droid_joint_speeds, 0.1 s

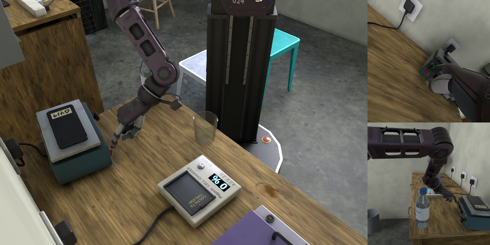R joints 101 41 -140 99 -134 72 -46, 535 -314 41, 10 -14 -98, 56 -81 17, 0, tips 27 65 79, 24 92 102, 5 34 54, -8 31 50, -19 32 46. Torso joints 645. Camera 1136 -98 655, -74 -9 -67, -9 100 -3

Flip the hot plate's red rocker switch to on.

[0.01, 0.03, -0.01, -0.05, 0.00, -0.05, -0.05, 1.00, 0.000, 0.000, 0.000, 0.000, 0.000, 0.000, 0.000, 0.000, 0.000, 0.000, 0.000, 0.000, 0.000, 0.000, 0.000, 0.000]
